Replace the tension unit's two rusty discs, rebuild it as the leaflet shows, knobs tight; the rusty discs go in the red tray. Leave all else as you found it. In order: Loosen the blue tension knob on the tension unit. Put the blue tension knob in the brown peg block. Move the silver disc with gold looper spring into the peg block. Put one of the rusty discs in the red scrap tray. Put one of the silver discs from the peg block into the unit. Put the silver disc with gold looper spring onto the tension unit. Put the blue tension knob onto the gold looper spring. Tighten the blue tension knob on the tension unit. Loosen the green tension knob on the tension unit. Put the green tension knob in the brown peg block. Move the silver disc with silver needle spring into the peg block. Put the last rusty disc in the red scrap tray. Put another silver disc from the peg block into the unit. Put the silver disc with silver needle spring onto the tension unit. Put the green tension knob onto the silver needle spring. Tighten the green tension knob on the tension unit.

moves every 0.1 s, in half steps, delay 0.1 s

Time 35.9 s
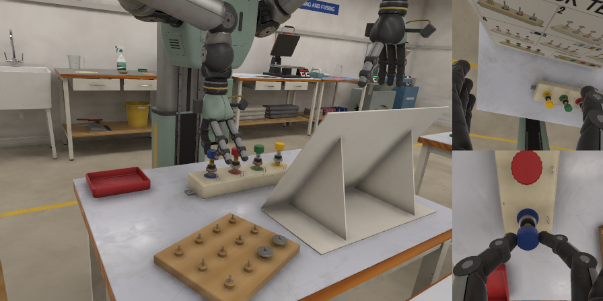C517 R491560446500600501559500419023t500480646i523604628m500520648r477604628e429461418 L590509454500600500424500436126t500576645i523426647m500426647r477426647e581423529

Rt500519492m500485494
Rt500520491m500482494
Rt500520489
hold
R504498499497494499500
R504498500497456499500e506494500
R504498500500414500500
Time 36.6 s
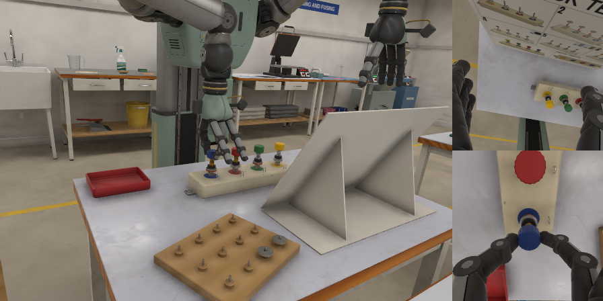C517 R490560447500600500564500423022t500482645i523604628m500521648r477604628e429462418 L590509454500600500424500436126t500576645i523426647m500426647r477426647e581423529

R505498502500396500500e511490500
R506496504499392498500
R504496505500392500500t500500501m500494498
R505498507500392500500m500489497e511490500
R503498507500390500500m500485495
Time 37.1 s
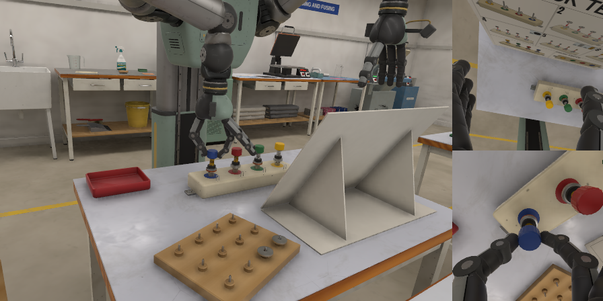C517 R491560446500600500599500510023t500480645i523604628m500521648r477604628e430460418 L590509454500600501424501436126t500576645i523426647m500426647r477426647e581423529

R500498506500392500500t500504500m500482494
R496498506500390500500t500508499m500482494
R496498506500390500500t500512497m500482493e504490500
R496500506498390501500
R493500505498392501500
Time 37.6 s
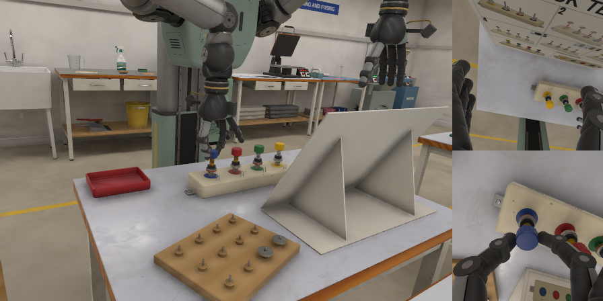C517 R491560447500600500544500590023t500479647i523604628m500519647r477604628e431457419 L590509454500600500424500435126t500576645i523426647m500426647r477426647e581423529

R493498505500392500500t500505498m500497499e501492502
R493498503500392500500t500508496m500495498e503490503
R494500502500392500500t500511494m500492497e503490501
R495498504500392500500t500513493m500489496
R497498503498390501500t500515492m500486495
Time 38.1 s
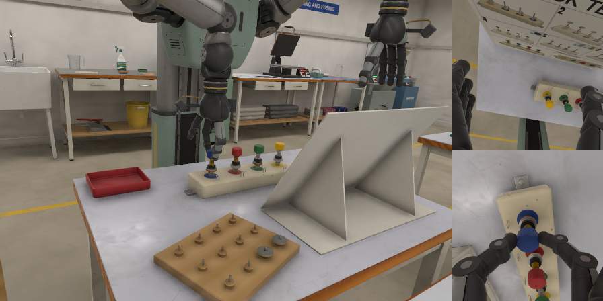C517 R491560446501600500447500585023t500480645i523604628m500520647r477604628e431455419 L590509454500600500424500436126t500576645i523426647m500426647r477426647e581423529

R497498503498390501500t500517492m500484494
R495496504498390501500e507490502
R495496504500390500500
R495496504500392500500
R494496502498392501500t500504502m500495500e507490502
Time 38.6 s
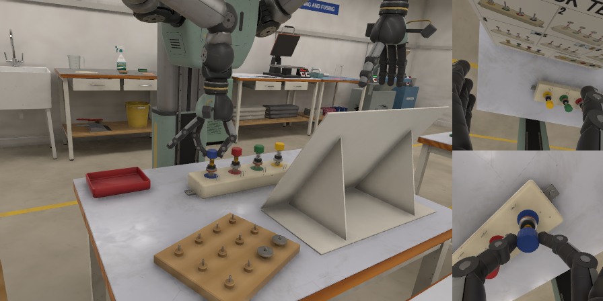C517 R491560446500600500400500509022t500480644i523604628m500519647r477604628e432453419 L590509454500600500424500436126t500576645i523426647m500426647r477426647e581423529

R496496501498392501500t500506502m500493499
R496496501500392500500t500509502m500491499e497512499
R498498501500390500500t500514499m500488497
R496500501499390498500t500516495m500486495
R498502501497392499500t500518491
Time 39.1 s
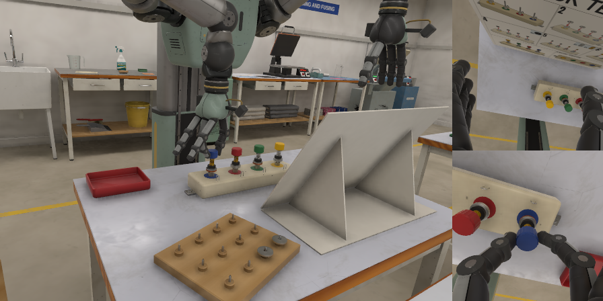C517 R491560446500600500440500420022t500479648i523604628m500519648r477604628e432453419 L590509454500600500424500436126t500576645i523426647m500426647r477426647e581423529

R498502501498398501500e506492500
R497500499498426501500
R497498499498460501500t500503497m500494497
R497498499500476500500t500504496m500492496
R497498499500478500500t500506495m500490496
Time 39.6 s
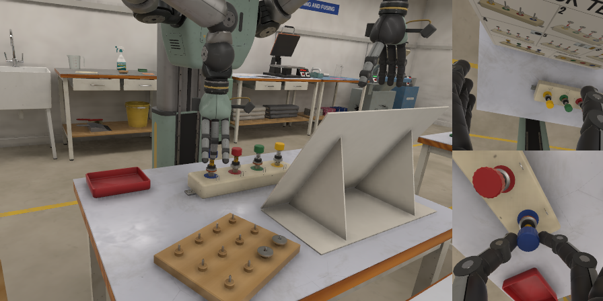C517 R491560447500600500513500401023t500479646i523604628m500520647r477604628e433452419 L590509454500600500424500436126t500576645i523426647m500426647r477426647e581423529

R498498501500478500500t500510494m500487495
R499498503500478500500t500514494m500486495
R499496503500478500500t500517495m500485495e507490502
R499496503498478501500e511478502
R505498509500478500500e541442512
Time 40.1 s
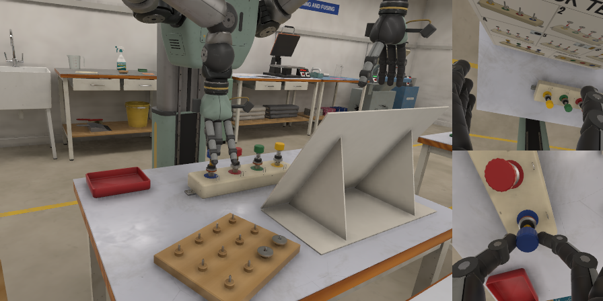C517 R491560447500600500533500405022t500479644i523604628m500519647r477604628e433451419 L590509454500600500424500436126t500576645i523426647m500426647r477426647e581423529

R505498509500480500500t500505501m500496500e577390532
R501496502498488501500t500505501m500492499e567402534
Rt500506501m500488498
R501498502t500509499m500484496
Rt500511497m500482494
